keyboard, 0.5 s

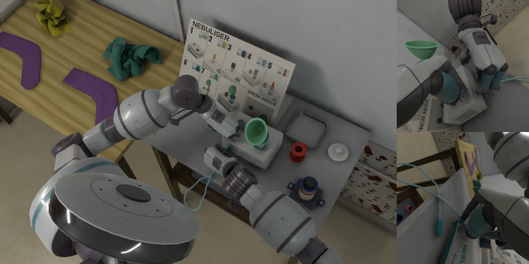R -33 1388 662, 29 73 62, -87 -7 49, 0, tips 20 44 153, 24 73 155, 9 56 78. L -12 1335 699, 22 97 11, -81 12 57, 0, tips 17 -54 151, 25 -65 155, 9 -56 79. Base. Camera 2220, -8 88 47, 100 9 0

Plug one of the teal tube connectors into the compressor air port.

R> a1 s4 thumb 0 -3 1 index -1 4 2 middle 0 0 1 L> f1 thumb -5 31 13 index -5 -32 16
